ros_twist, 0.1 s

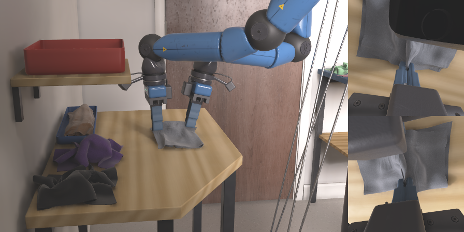R 407 -110 44, 24 2 -97, 7 -100 -1, 4. L 505 -103 42, -5 -1 -100, -7 100 -1, 4. Base. Camera 614 1100 402, -13 -96 -27, -99 13 0

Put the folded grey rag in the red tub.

right_twist: {linear: {x: 0.000, y: 0.000, z: 0.000}, angular: {x: 0.00, y: 0.00, z: 0.00}}
right_gripper: {position: 0.002}
left_twist: {linear: {x: -0.004, y: 0.010, z: 0.010}, angular: {x: 0.00, y: 0.00, z: 0.00}}
left_gripper: {position: 0.003}
cmd_vel: {linear: {x: 0.000, y: 0.000}, angular: {z: 0.00}}
